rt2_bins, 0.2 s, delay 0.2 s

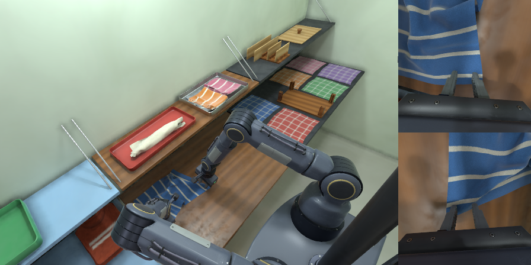R 564 -78 20, 26 7 -96, 97 -1 26, 30. L 566 185 20, 26 -7 -96, -97 -2 -26, 30. Base. Camera 53 343 1013, 55 -48 -69, -72 -69 -10

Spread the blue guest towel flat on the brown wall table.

0 120 118 128 129 133 129 184 119 127 127 127 133 126 185 128 128 128
